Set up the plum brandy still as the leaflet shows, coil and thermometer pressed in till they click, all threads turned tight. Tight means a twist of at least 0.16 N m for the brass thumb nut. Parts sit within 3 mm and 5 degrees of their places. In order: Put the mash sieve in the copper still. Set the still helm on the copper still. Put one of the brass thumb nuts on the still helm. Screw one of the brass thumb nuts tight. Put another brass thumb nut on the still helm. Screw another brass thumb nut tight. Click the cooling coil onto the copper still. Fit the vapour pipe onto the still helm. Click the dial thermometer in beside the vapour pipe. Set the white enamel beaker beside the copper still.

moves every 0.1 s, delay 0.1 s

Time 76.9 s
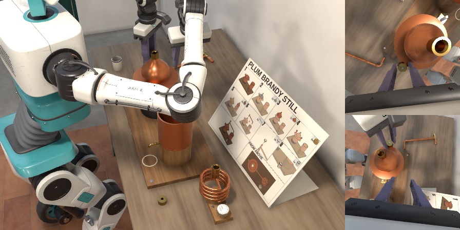C543 R508699529490594533596500528052e506665438 L476722565500600500455500411038e418653613

L500500500500454500500e499493499
L500500500500445500500
L500500500500445500500
L500500500500445500500
L500500500500444500500
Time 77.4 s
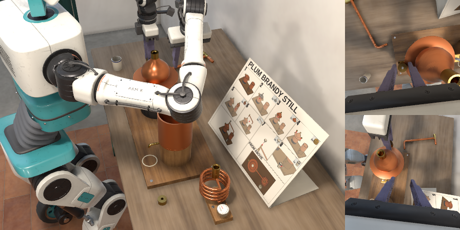C543 R508699529490594533596500528052e506666438 L476722565500600500548500412038e418650612

L500500500500444500500e499490498
L500500500500445500500
L500499500500445500500
L500500500500445500500
L500500500500445500500
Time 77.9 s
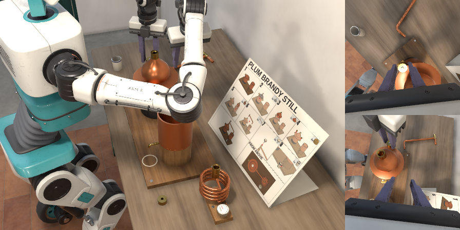C543 R508699529490594533596500528052e506666438 L476722565500600500600500497038e418646611

L500500500500445500500
L500500500500445500500e499490497
L500500499500445500500
L500500500500445500500
L500500500500445500500
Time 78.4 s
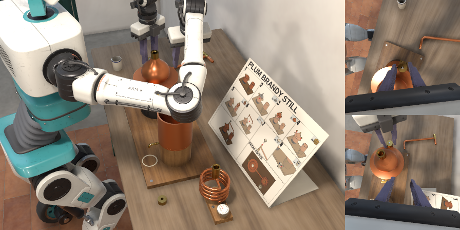C543 R508699529490594533596500528052e506665438 L476722564500600500553500585038e417641610

L500500500500445500500
L500499500500444500500e499487494
L500500500501444500500
L500500500501445500500
L500500500500445500500
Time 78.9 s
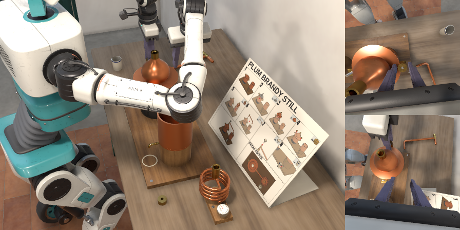C543 R508699529490594533596500528052e506666438 L476722564500600500453500588038e417635607

L500500500500445500500
L500500500500445500500
L500500500500445500500e499485490
L500499500500445500500
L500499500501446500500
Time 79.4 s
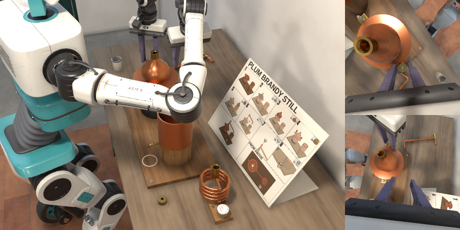C543 R508699529490594533596500528052e506665438 L476722564500600500400500504038e416628602

L500500500500451500500
L500500500500460500462
L500500500500475500500
L500500500500488500500
L500500500500496500500
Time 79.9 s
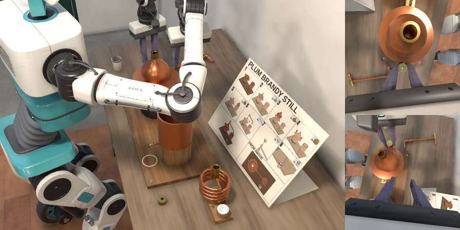C543 R508699529490594533596500528052e506665438 L476722565500600500416500445029e416624599

hold
hold
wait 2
L500500500500521500500
L500500500500543500500
L500500500500551500500
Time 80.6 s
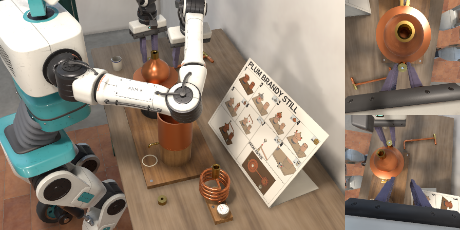C543 R508699529490594533596500528052e506665438 L476722565500600500404500473029e416626601

L500500500500551500500
L500500500500551500500
L500500500500551500500
L500500500500551500500
L500500500500551500500
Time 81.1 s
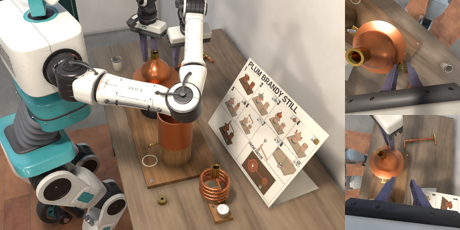C543 R508699529490594533596500528052e506665438 L476722565500600500423500564029e417633606

L500500500500552500500
L500500500500552500500e500508505
L500500500500551500500
L500500500500551500500
L500500500500551500500
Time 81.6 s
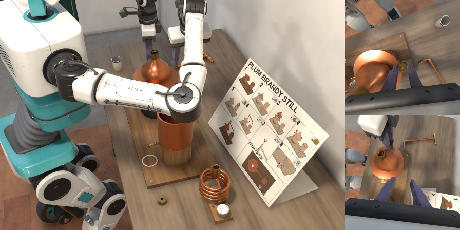C543 R508699529490594533596500528052e506665438 L476722564500600500509500600029e417639609

L500500500500551500500
L500500500500551500500
L500500500500551500500e500507503
L500500500500551500500
L500500500500552500500
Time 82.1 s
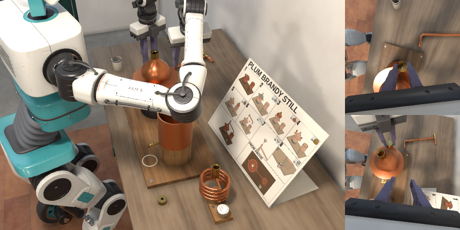C543 R508699529490594533596500528052e506666438 L476722564500600500587500549029e417644611

L500500500500552500500
L500500500500551500500
L500500500500551500500e501505501
L500500500500551500500
L500500500500548500500
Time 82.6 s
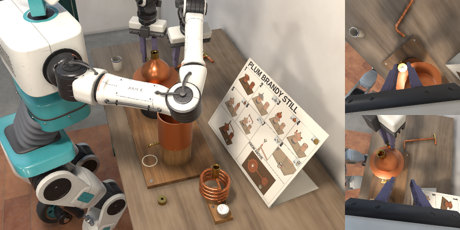C543 R508699529490594533596500528052e506665438 L476722564500600500590500456029e418648612

L500500500500545500500
L500500500500541500500
L500500500500537500500
L500500500500532500500
L500500500500529500500
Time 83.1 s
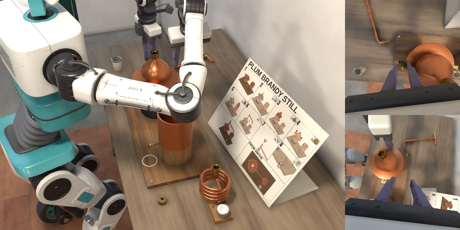C543 R508699529490594533596500528052e506665438 L476722565500600500539500408029e418651613

L500500500500524500500e500500500
L500500500500518500500
L500500500500511500500
hold
hold
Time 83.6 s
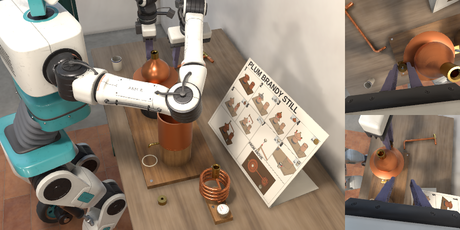C543 R508699529490594533596500528052e506665438 L476722565500600500512500401029e418651613

L499500500500511500500
L499500500500521500500
L500500500500516500500
hold
hold
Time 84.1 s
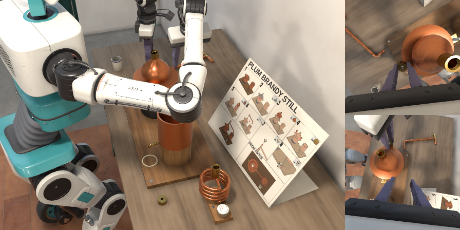C543 R507699529490594533596500528052e506665438 L476722565500600500493500400028e418652613

L501500500500501500510
hold
hold
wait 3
L500498500
L500490500
